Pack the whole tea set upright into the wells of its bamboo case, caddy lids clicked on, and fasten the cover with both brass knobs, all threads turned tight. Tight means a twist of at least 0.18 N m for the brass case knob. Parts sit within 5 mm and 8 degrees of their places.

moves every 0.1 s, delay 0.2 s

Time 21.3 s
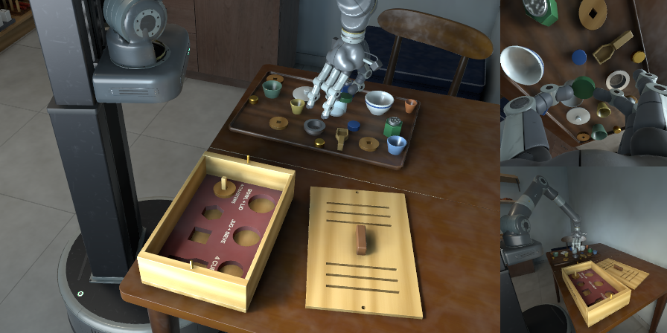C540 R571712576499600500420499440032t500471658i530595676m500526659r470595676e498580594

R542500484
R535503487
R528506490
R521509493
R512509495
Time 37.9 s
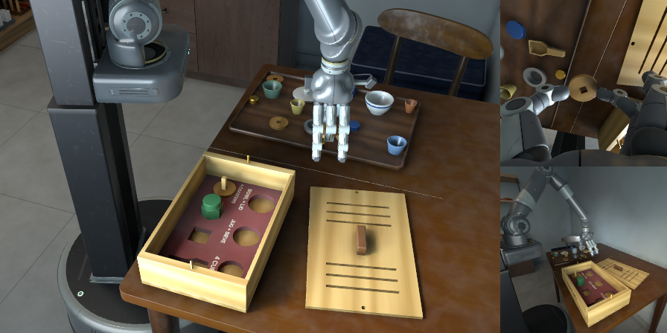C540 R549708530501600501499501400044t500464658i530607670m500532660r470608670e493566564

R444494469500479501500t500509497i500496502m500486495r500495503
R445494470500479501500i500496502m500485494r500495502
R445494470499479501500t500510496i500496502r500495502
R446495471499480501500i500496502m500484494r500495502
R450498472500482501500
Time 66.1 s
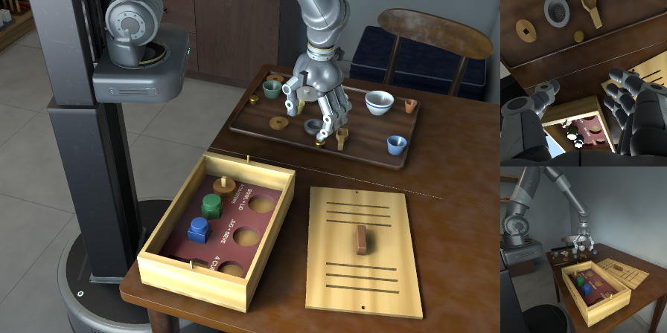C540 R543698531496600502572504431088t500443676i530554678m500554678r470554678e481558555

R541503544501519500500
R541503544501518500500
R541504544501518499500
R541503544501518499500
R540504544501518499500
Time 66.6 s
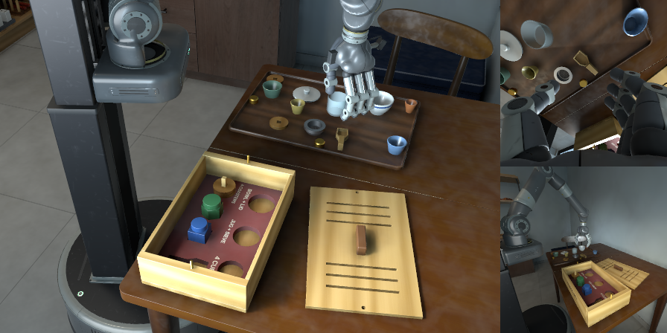C540 R565699556497600504544505410089t500443676i530555678m500555678r470555678e493567567

R540505544501518499500
R538507541501517499500
R535510537501516499500
R528515530501513499500
R520518521501509499500
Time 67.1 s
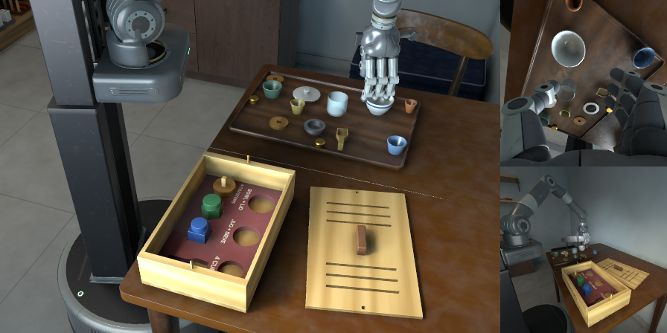C540 R587702581498600506511506401089t500443676i530555678m500555678r470555678e505581581

R511516510500505499500
R505512503
R501507500
R500502500501500499500
hold
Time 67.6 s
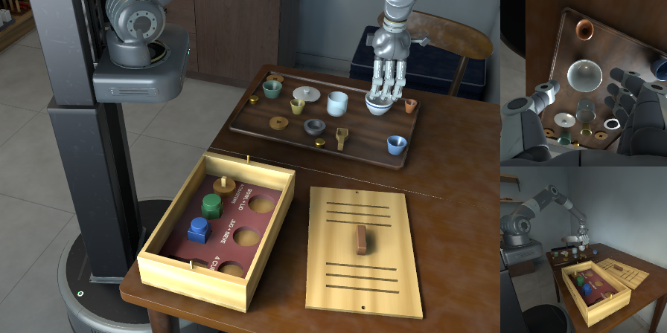C540 R597710591500600506495506400089t500443676i530555678m500555678r470555678e511592587

hold
hold
R500507500
R500514500
R500518500
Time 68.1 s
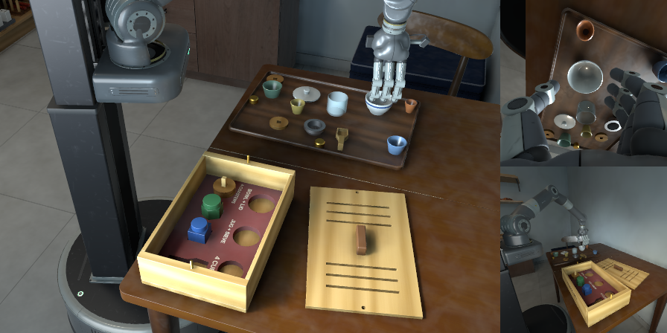C540 R597711591500600507495507400089t500443676i530555678m500555678r470555678e511592586

R499517500
R499515500
R500512500
R500508500
R500505500
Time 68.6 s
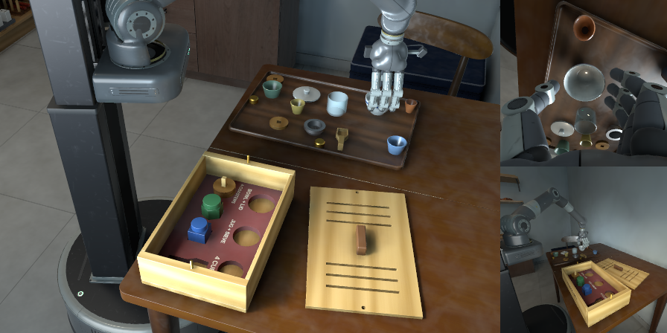C540 R597719591500600507496507400089t500443676i530555678m500555678r470555678e514596587

R500502500
R500501500
hold
hold
Rt500503500i500496500m500496500r500496500
Rt500504500i500495500r500495500
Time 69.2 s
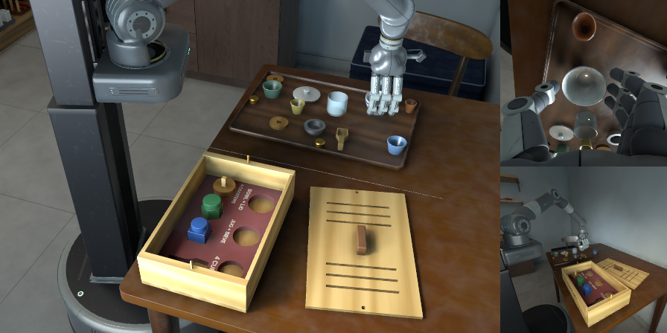C540 R597722591500600507495507400089t500443676i530555678m500555678r470555678e515598587

Rm500495500
Rt500504500i500495500m500495500r500495500
Rt500504500i500495500m500495500r500495500
Rt500504500
Rt500500499i500500499m500500499r500500499
Rt500505499i500498499m500497499r500498499
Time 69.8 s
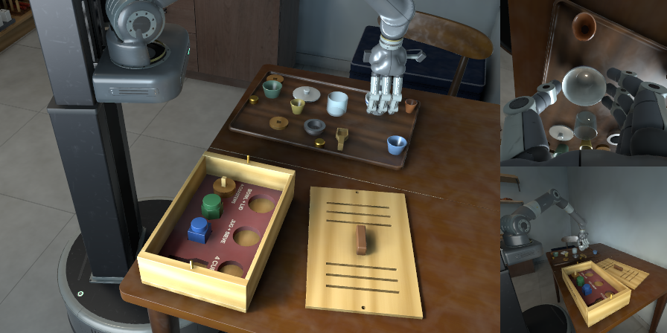C540 R597722591500600507495507400078t500447676i530548678m500549678r470548678e515598587

Rt500510499i500496500m500494500r500496500
Rt500514499i500494500m500492500r500494500
R499498499t500512499
R497490496500501500500t500511499i500494500m500488499r500494500
R493481491500503500500t500507499i500496500m500489499r500497500
R482476479500506500500t500505499i500498500m500490499r500499500
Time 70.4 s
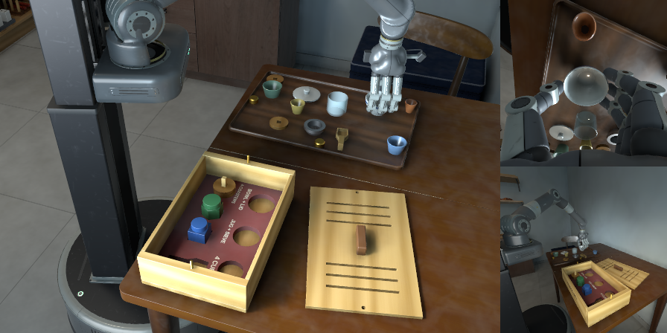C540 R597722591500600507495507400075t500453676i530542678m500551678r470542678e515597587

R471476466500508500500t500503499i500499500m500491499r500502500
R465480457501510500500t500503500i500501500m500492499
R461485454501512501500t500502500i500502500
R460488453500513501500m500493500
R460489453500513501500t500502500m500494500r500501500
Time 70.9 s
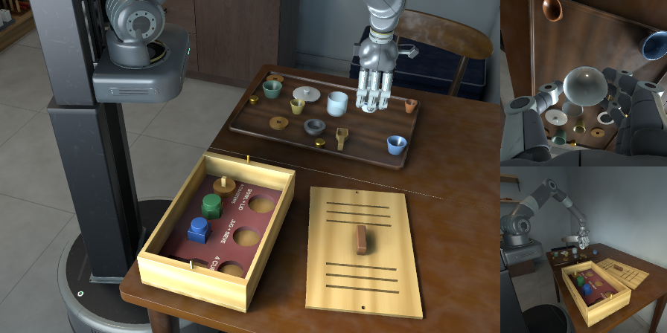C540 R585711577502600508483508402075t500451676i530541678m500550678r470541678e506582581

R460490452501512501500
R460490451501512500500t500502500r500501500
R460490452500512500500r500501500
R460490453500512501500
R460490453500512501500
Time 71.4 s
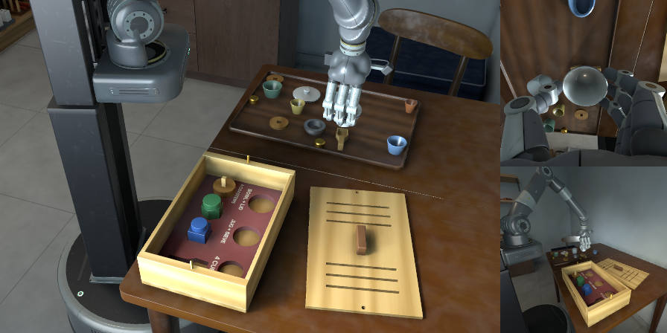C540 R564705551504600509460510409076t500450676i530542678m500549678r470542678e494568570

R461490453500512500500t500504499m500494499
R460490452500512500500i500499500m500493499
R460490452500512501500r500499500
R460491453500513501500t500504500m500494500
R461491453500513500500
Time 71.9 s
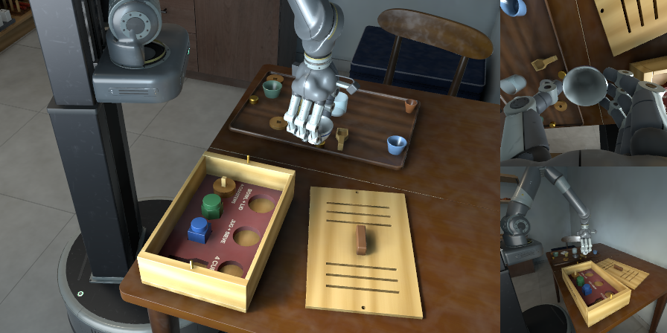C540 R542699524507599508440511421076t500450676i530542678m500549678r470542678e482559559

R461493453500512500500t500503500r500501500
R462497454500511500500i500501500
R466507460500510500500
R471516466500509501500t500502500m500495499
R480525475500506501500t500503500m500494499
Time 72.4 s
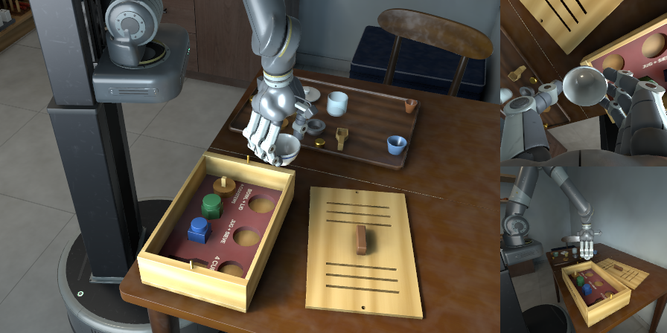C540 R520696498510599507423512437076t500450676i530542678m500549678r470542678e474556549

R488529484500504500500
R493527492t500505500i500499500m500493500r500499500
R496522497499501500500
R499515499
R500510500
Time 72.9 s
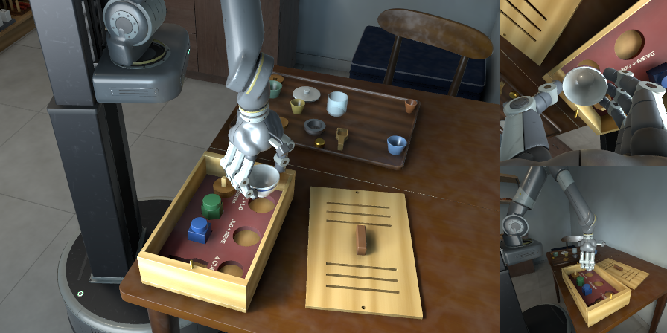C540 R510708486510599508417513445076t500450676i530542678m500549678r470543678e483562538

Rt500503500m500494499
R500501501
Ri500501500r500501500
Rt500503500
hold
